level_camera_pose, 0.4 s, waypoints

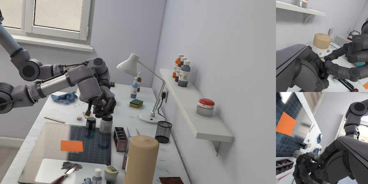R -95 489 1394, 57 45 69, -80 10 59, 7, tips 15 35 124, 22 60 125, 5 55 125, -12 43 56, -28 40 51. L -90 534 1400, -35 65 -67, -89 -1 46, 19, tips 14 -31 124, 22 -64 125, 5 -66 125, -12 -43 56, -28 -40 51. Base. Camera 767, 4 29 96, 99 -15 0
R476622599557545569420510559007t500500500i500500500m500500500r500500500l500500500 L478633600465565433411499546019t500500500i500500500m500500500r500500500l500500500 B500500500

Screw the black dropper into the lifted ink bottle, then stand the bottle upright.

R476623598558540571420511559000t503515495i499489496m500497498r500499501l500499501 L478633600465565433411499546004t505466485i499516494m500517493r500501501
